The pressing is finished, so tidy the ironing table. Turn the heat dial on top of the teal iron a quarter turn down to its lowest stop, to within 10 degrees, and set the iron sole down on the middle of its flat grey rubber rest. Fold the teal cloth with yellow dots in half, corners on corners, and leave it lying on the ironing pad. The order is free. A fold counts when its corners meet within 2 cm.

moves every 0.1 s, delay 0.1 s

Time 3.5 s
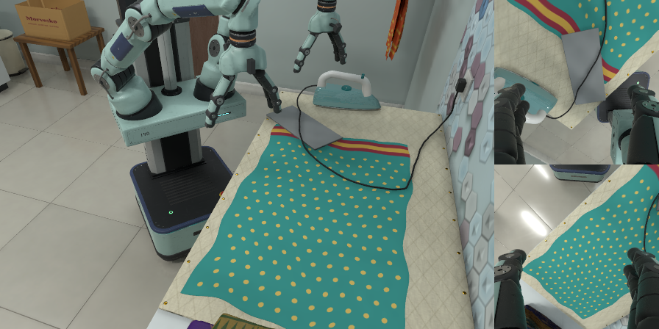C539 R500620453500600500589500545152t500408677i515590678m485590678e435579507 L565632558500600500411500454152t500592677i515409678m485409678e512547628

hold
R499502497t500504500i500497500m500497500 L499502500t500499500i500501500m500501500
R497506492499501499500t500507500i500493500m500493500 L498505500
R495511485498503499500t500510500i500490500m500490500 L498509500500499500500
R493514481497504498500t500510500i500490500m500490500 L497511501
R493516478497504498500t500509500i500490500m500490500 L497513501500499500500
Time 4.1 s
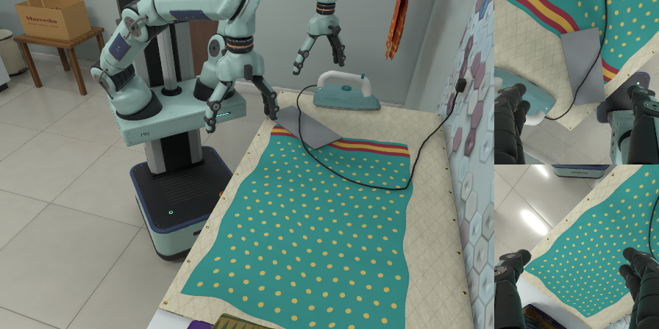C539 R499625447501600498591500542138t500419677i515579679m485579679e432578505 L564635558500600500411500454152t500591677i515410678m485410678e512547628

R492516477497504498500t500507499i500490499m500490499 L496513501500499500500
R493517477497504498500t500506499i500490499m500490499 L496514500
R493516477496504498500t500506500i500490500m500490500 L496514501500499500500
R492516477496504498500t500507500i500490500m500490500 L496513501
R492516477497504498500t500508500i500489500m500489500 L496513501499499500500
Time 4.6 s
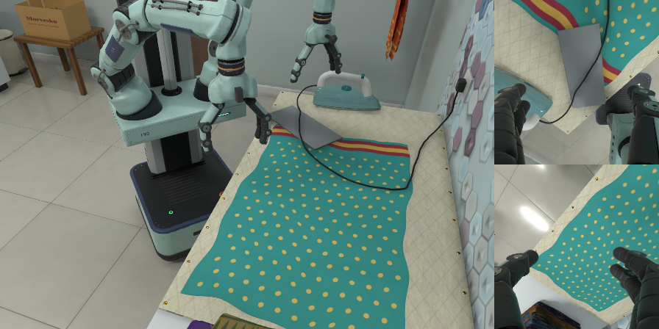C539 R495633435504600492593499536111t500430677i515564678m485564678e428579500 L562642559500600500412500452152t500591677i515410678m485410678e513547627

R492516477497503498500t500508500i500488500m500488500 L497513500499498500500
R493516477497503498500t500508500i500488500m500488500 L497513501
R493516477496504498500t500508500i500488500m500488500 L496513501
R493517477496504498500t500509500i500489500m500489500 L496514501500499500500
R492517478497504498500t500509500i500489500m500489500 L496514501
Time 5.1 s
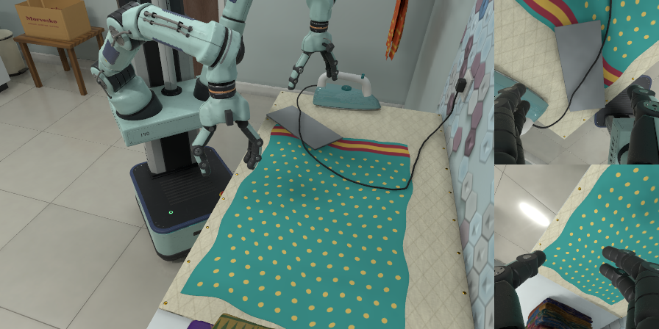C539 R492642423506599486596498529081t500442677i515546678m485546678e425581496 L560650559500600500413500450152t500591677i515410678m485410678e513547627

R492517478497504498500t500509500i500495500m500495500 L496513501500499500500
R492517477496504499500t500509500i500495500m500495500 L496513500500499500500
R493517477496504499500t500510500i500496500m500496500 L496513500
R493517477497504498500t500511500i500496500m500496500 L497514501500499500500
R492516477497504498500t500504499i500496499m500496499 L497514501
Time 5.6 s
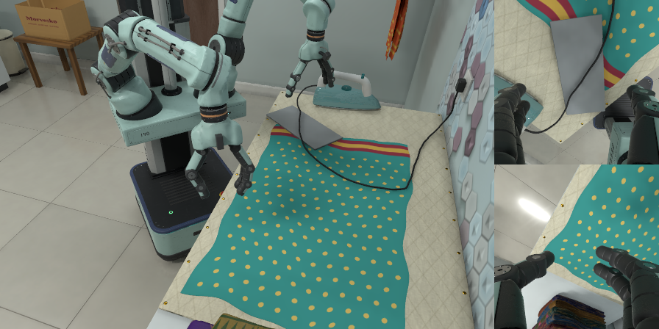C539 R488651411508598481597497522058t500457677i515538678m485538678e423586491 L559657559500600500414500449152t500591677i515410678m485410678e515548625

R492516477496504498500t500513498i500488498m500488498 L496513501499499500500
R493517477496504498500t500502500i500499500m500499500 L496513501
R493516477496504498500t500504500i500498500m500498500 L496513500500499500500
R493516477497504498500t500497501i500506501m500506501 L496514500500498500500
R493517477497503498500 L497513501
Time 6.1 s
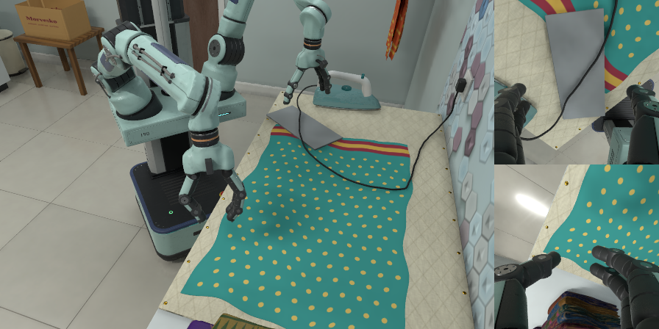C539 R484661397509596474599494515048t500463676i515534678m485534678e422592486 L557665559500600499416499446152t500591677i515410678m485410678e516548623

R492517477496504498500 L497513501500499500500
R492516477496504498500i500501500m500501500 L496513501
R493517478497504498500 L496514501500499501500
R493517477497504499500 L496514501
R493517477496504499500 L497514501500499500500
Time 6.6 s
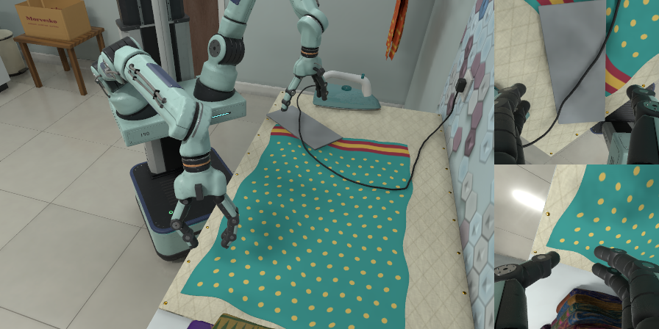C539 R481669387510595469599492508051t500462676i515536678m485536678e422601481 L555671560499600500416499446152t500591677i515410678m485410678e519549621

R493515479496503498500 L497512501
R494511484497502498500 L497509500500499500500
R497507490 L498505500
R500503496499501500500
R500500499
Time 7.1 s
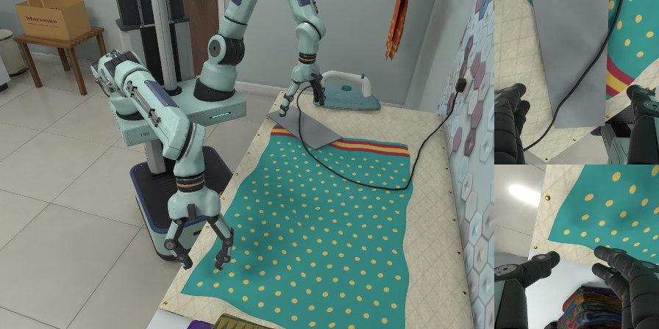C539 R478674379511593465599491505051t500462676i515536678m485536678e422607478 L554676560499600500417499444152t500591677i515410678m485410678e520549619

hold
L500500500
R500502500 L500501500
R501508501501500500500 L500506500
R502516501 L500513500
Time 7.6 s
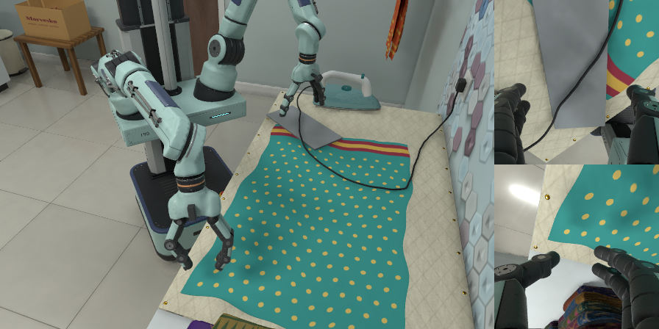C539 R478675379510593465599491505051t500462676i515536678m485536678e423608478 L554676560499600500417499444152t500591677i515410678m485410678e521550619

R502524501501500501500 L500520499
R502526501502500501500 L500523499
R501525500502500501500 L500523499
R500522500502500501500 L500521499
R500516500 L500516500
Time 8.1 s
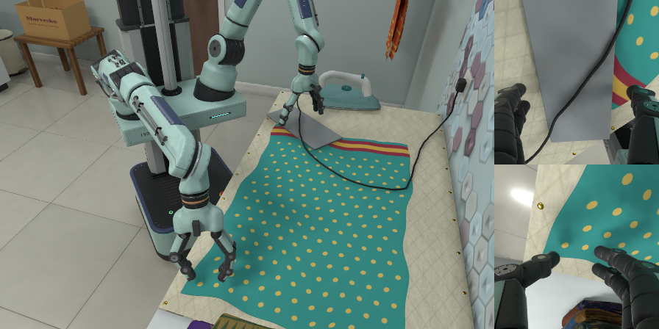C539 R479688380509594468600492505051t500462676i515536678m485536678e425615476 L554688559499600500417499445152t500591677i515410678m485410678e527552612

R500511500 L500512500
R500508500 L500508500
R500506500 L500506500
hold
hold
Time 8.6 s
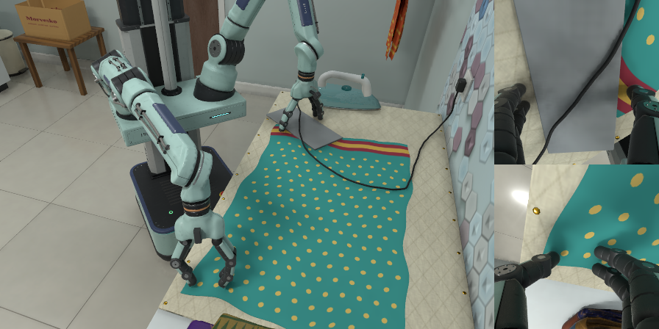C539 R479691380508594468600493504051t500462676i515536678m485536678e425617476 L554692559499600500417499444152t500591677i515410678m485410678e529554609

hold
R500503500
R500504500
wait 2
R500504500t500503500i500497500m500497500 Lt500496500i500504500m500504500
Rt500504500i500495500m500495500 Lt500493500i500507500m500507500
Lt500490500i500509500m500509500
Rt500504500i500495500m500495500 Li500503500m500503500
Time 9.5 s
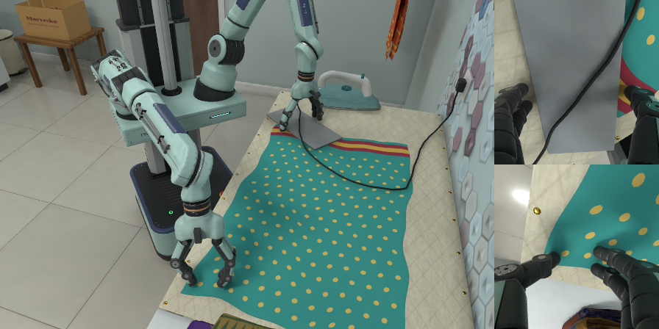C539 R479692380508594468600493504046t500464676i515534678m485532678e425617476 L554692559499600500417499445143t500584677i515418678m485418678e529554609

Rt500504500i500495500m500496500 Lt500493502i500505501m500505501
Rt500504500m500496500 Lt500504500i500501500m500501500
Rt500504500i500495500m500496500 Lt500504500i500504500m500504500
Rt500504500m500496500 Lt500498500i500502500m500502500
Rt500504500i500495500m500496500 Lt500493501i500503501m500503501
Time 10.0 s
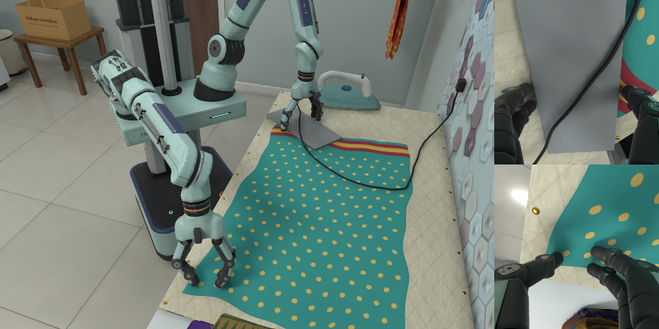C539 R479692380509594468600492504037t500469676i515531678m485527678e425617476 L554692559499600500417499444138t500582677i515422678m485422679e529554609

Rt500504500i500495500m500496500 Lt500493501i500504501m500503501
Rt500504500i500495500m500496500 Lt500496500
Rt500504500i500495500m500496500 Lm500504500
Rt500504500i500494500m500496500
Rt500504500m500496500 Li500504500
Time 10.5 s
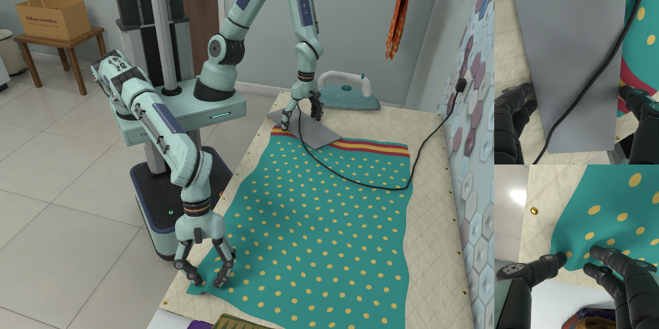C539 R480691380510594468600491504027t500475676i515529678m485521678e425617476 L554692559499600500417499444133t500579677i515422679m485423678e529554609

Rt500504500m500496500 Lt500496501m500504501
Rt500504500i500493499m500496500 L499500500i500504501
Rt500504500m500496500 Lt500495501i500505501
Rt500504500m500496500 Lm500505501
Rt500504500i500494499m500496500
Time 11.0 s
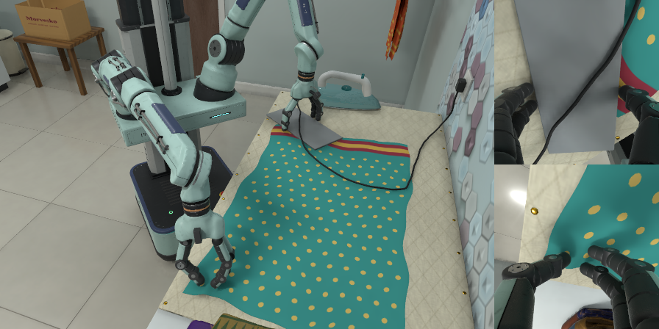C539 R480691380510594468600491504017t500481676i515526678m485515678e424617476 L554692559499600500417499444133t500578677i515423678m485423679e529554610

Rt500504500i500494500m500496500
Rt500504500m500496500
Rt500504500i500495500m500496500
Rt500504500i500494499m500495500 L500500500500501500500
Rt500504500
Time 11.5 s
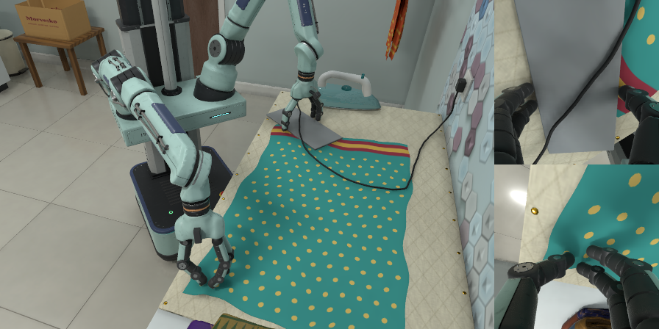C539 R480691380510594468600491504007t500487676i515524678m485509678e424617476 L554692559499600500417499445132t500578677i515423678m485423679e529554610

Rt500504500
Rt500504500i500495500m500496500
Rt500504500i500495500m500495500
Rt500504500i500495500m500496500
Rt500505500i500494500
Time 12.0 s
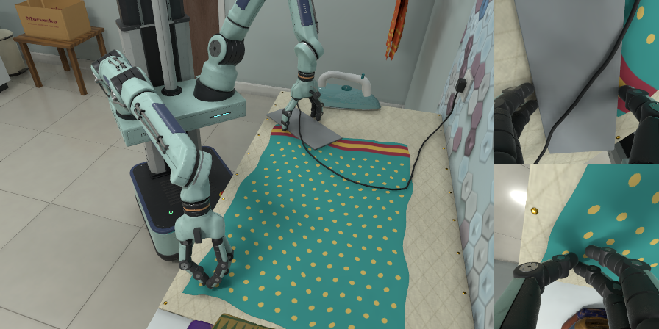C539 R480691380510594468600491504000t500492677i515522679m485505679e424617476 L554692560499600499416499445132t500578677i515423678m485423679e529554610

hold
Ri500493499
Ri500493499
Ri500493499
Ri500494500
Ri500494500
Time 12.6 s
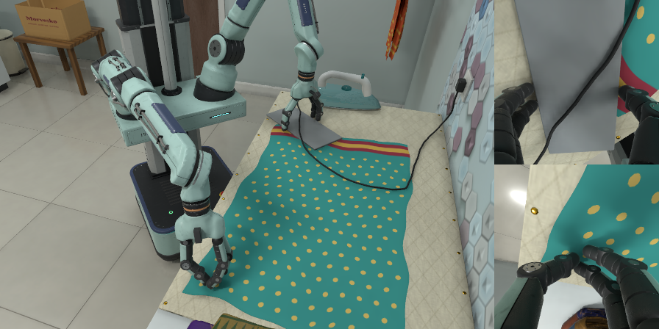C539 R480691380510594468600491504000t500494678i515517679m485506679e425617476 L554692560499600499416499445132t500578677i515423678m485424679e529554610

Ri500494499
Ri500493499
Ri500493499
Ri500494499
Ri500494500
Ri500494500
Ri500494500
Ri500493499
Ri500492499
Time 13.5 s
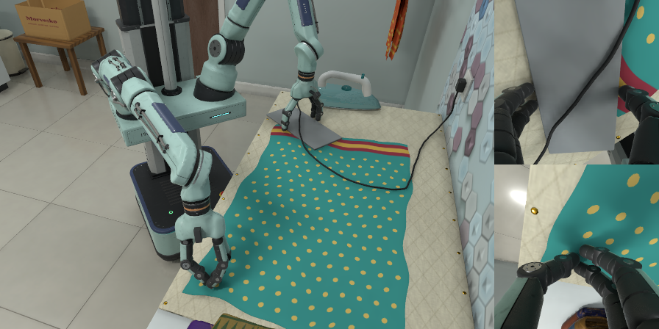C539 R480691380510594468600491504000t500494678i515513679m485506679e425617476 L554692560499600499416499445132t500578677i515423678m485424679e529554610

Ri500492499
Ri500493499
Rt500506497i500495497m500494497
Rt500518491i500486493m500485493
Rt500528484i500479489m500477488
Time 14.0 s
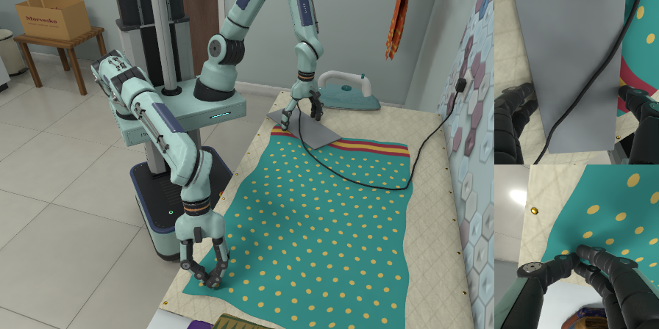C539 R480691380509594468600492504000t500496676i515506677m485505679e425617476 L554692560499600500416499445132t500578677i515423678m485424679e529554610

Rt500531480i500477488m500474485
Rt500529481m500474486
hold
Rt500527482i500478489
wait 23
R498498499t500525483i500480490m500477487
R498492500t500508492i500494496m500492494
R500485502499498500500t500482500i500517501m500515499
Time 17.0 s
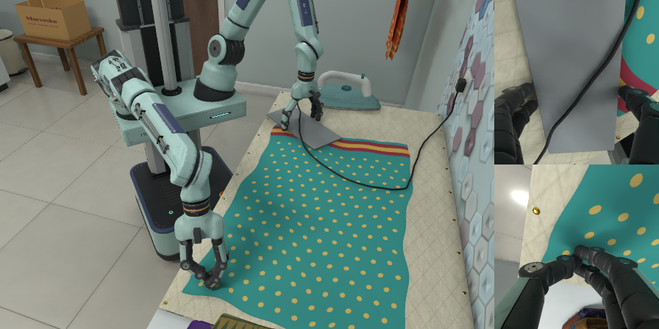C539 R479690380509594468600492504000t500497675i515505676m485504678e425617476 L554692559499600500416499445132t500578677i515423678m485424679e529554610

R502482505499495501500t500472501i500527501m500524500
R503488509501489502500i500524502m500522501
R504495513503484503500t500479501i500518501m500521501
R504498515503482504500t500489501
R504498516503482504500
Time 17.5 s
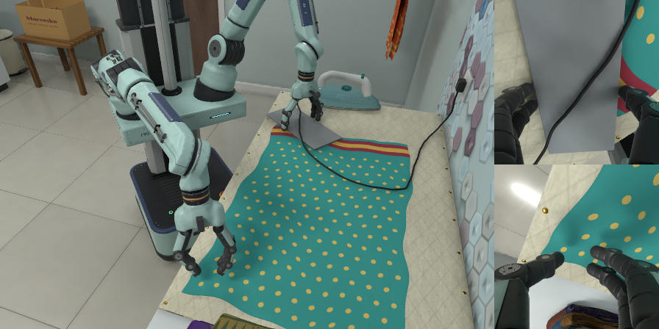C539 R480685385511595472597496525045t500465676i515533678m485532678e422610477 L554692559499600500416499445132t500578677i515423678m485424679e529554610

R505499516504482504500
R504498516504482504500t500499500
R504499516503482504500
R504499516503482504500
R505499515504482505500
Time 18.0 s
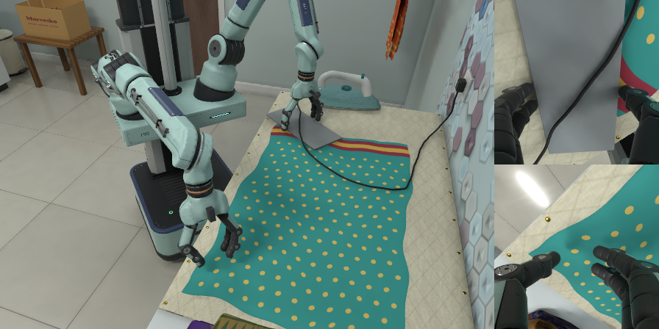C539 R483684394512597481583501555049t500463677i515535678m485535678e422607478 L554692559499600500416499445132t500578677i515423678m485424679e529554610

R505499516504482505500
R505499516503482504500
R505498516503482504500
R505499516504482504500
R505499516504482504500
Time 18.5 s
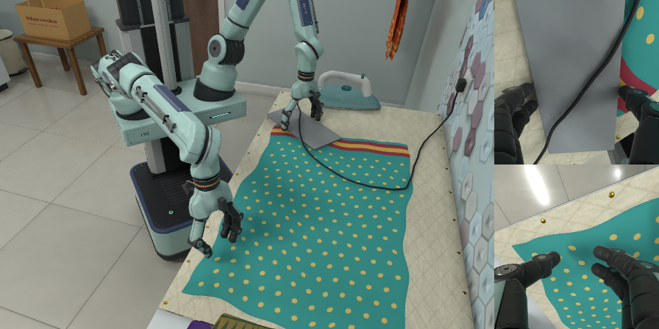C539 R485684402509599490560503580049t500463677i515535678m485535678e425609479 L554692559499600500416499445132t500578677i515423678m485424679e529554610

R504498515503483504500
R505500515503483504500
R505502515504483504500
R504505513504485504500
R502511507503491503500
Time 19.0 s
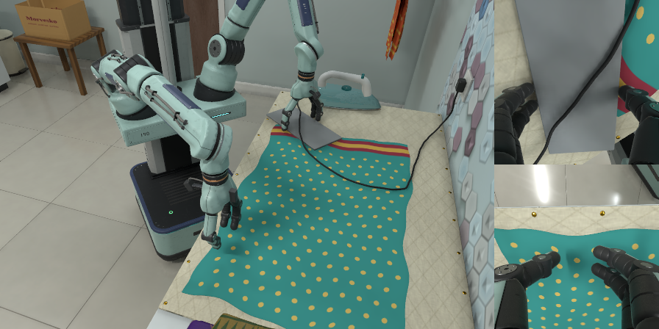C539 R487684410503600498533501594049t500463677i515535678m485535678e429611480 L554692559499600500416499445132t500578677i515424678m485424679e529554610

R501518503502497502500 Lm500503500
R500519500
R500514500501501501500
R500509500 Lt500495501
R500506500 Lm500504501
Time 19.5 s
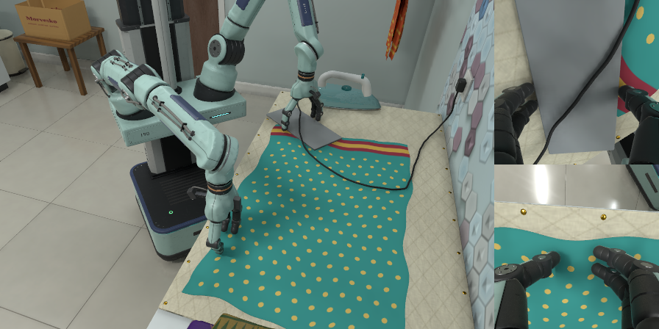C539 R488692411501600501531499595049t500463677i515535678m485535678e431618479 L554692559499600499416499445132t500578677i515424678m485424678e529554610

R500503500
hold
Lt500496500i500504500m500503500
Li500503500
Ri500501500 Lt500497500
R500503500i500501501 Lt500498500i500502500m500501500
R500504500 Li500501500
Lt500499500
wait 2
Rt500503500i500497500m500497500 Lt500499501m500501501
Rt500505500i500495500m500495500
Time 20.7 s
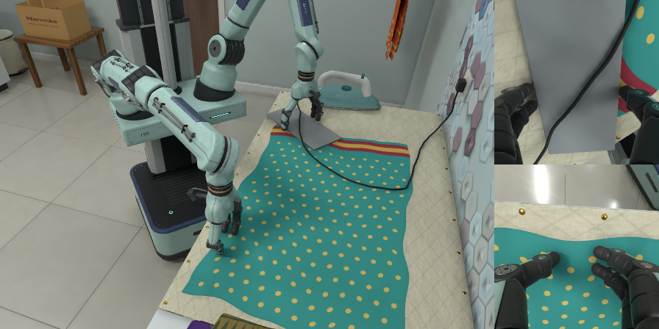C539 R488692411501600500531499595049t500463677i515535678m485535678e431618479 L554692559499600499416499445133t500579676i515423678m485423678e529554610

hold
Rt500505500i500495500m500495500 Lt500499500m500501500
Rt500505500i500495500m500495500
Rt500505500i500495500 Lt500498500
Rt500506500i500495500m500495500
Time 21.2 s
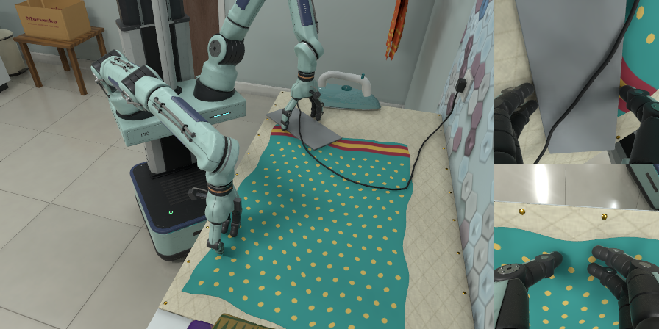C539 R488692411501600500531500595040t500467677i515533678m485527678e431618479 L554692560499600499416498445133t500579677i515423678m485424678e529554610

Rt500506500i500499500
Rt500506499m500496500
Rt500501499m500496500 Lt500499500
Rm500496500
Rt500499500m500496500
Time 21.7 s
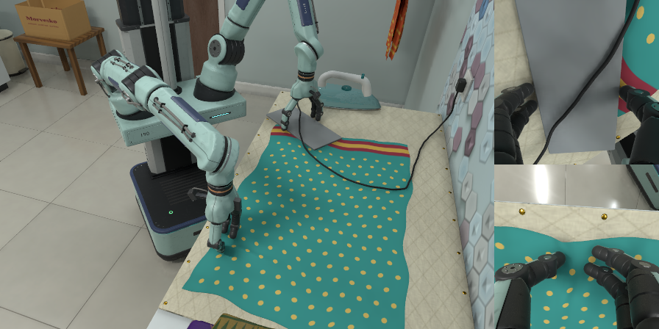C539 R488692411501600500531499595034t500471676i515533678m485522678e431618479 L554692560499600499416498445133t500579676i515423678m485423678e529554610

Rm500496500
Rm500496500
Rm500496500
Rm500495500
Li500501500
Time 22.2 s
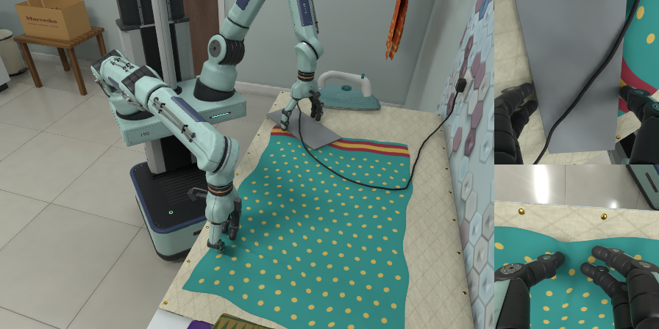C539 R488692411501600500531499595031t500471676i515533678m485516678e431618479 L554692560499600499416499445133t500579676i515423678m485423678e529554610

Rm500495500
Rm500495500
Rm500495500
Rm500495500
Rm500495500
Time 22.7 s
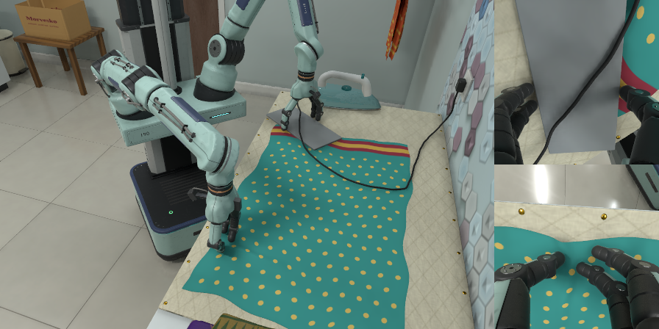C539 R488692411501600500531499595027t500471676i515533678m485508678e431618479 L554692560499600499416499445133t500579676i515423678m485423678e529554610

Rm500495500
Rm500498500
Rt500512497i500491498m500493496
Rt500523492i500481495m500485492
Rt500531487i500474492m500479488
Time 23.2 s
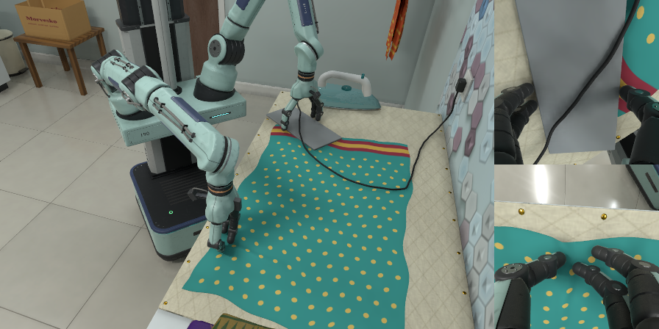C539 R488693411501600501531499595010t500481674i515528677m485499675e431618479 L554692560499600499416499445133t500579676i515423678m485424678e529554610

Rt500523489i500477493m500482491
Rt500518492i500482494m500483492
Ri500488496
Rt500517492i500489496
hold
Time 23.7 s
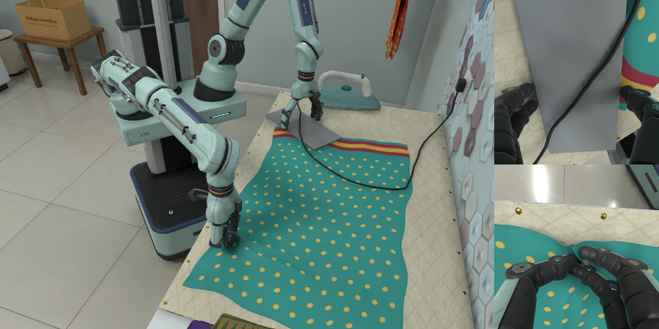C539 R488693411501600501531499595000t500490671i515511673m485497675e432618479 L554692559499600499416499445133t500579676i515424678m485424678e529554610

Rt500518491i500489497
Rt500518491
Ri500491497
Rt500519490i500490496
R499500499 Lt500499500
R499497498499500500500 Lt500499500
R498493498498500499500 L500500500500499500500t500501500i500499500m500499500
